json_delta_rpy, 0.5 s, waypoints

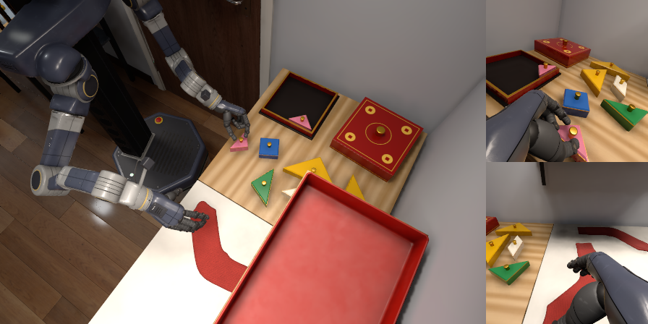R 500 -422 930, 29 50 -82, 87 -50 0, 96, tips 15 -12 123, 21 106 124, 4 106 125, -13 107 122, -28 104 102. L 545 -110 836, 39 -63 -67, -85 -53 1, 13, tips 15 -27 124, 15 -67 125, 7 -44 74, -9 -40 66, -21 -39 59. Base. Camera 760 -648 1806, -16 41 -90, 95 29 -4

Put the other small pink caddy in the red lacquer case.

{"right": {"position": {"x": -0.2, "y": 0.2, "z": 0.2}}, "left": {"position": {"x": 3.9, "y": -5.5, "z": -8.8}, "rotation": {"roll": 0.1, "pitch": 0.1, "yaw": 0.0}, "grip": 0.10, "thumb": {"thumb_x": 0.0, "thumb_y": -4.0, "thumb_z": 0.0}, "index": {"index_x": 0.0, "index_y": 4.0, "index_z": 0.0}, "middle": {"middle_x": -0.1, "middle_y": -0.2, "middle_z": 0.1}, "ring": {"ring_x": -0.1, "ring_y": 0.7, "ring_z": 0.0}, "little": {"little_x": 0.2, "little_y": 0.0, "little_z": 0.0}}}
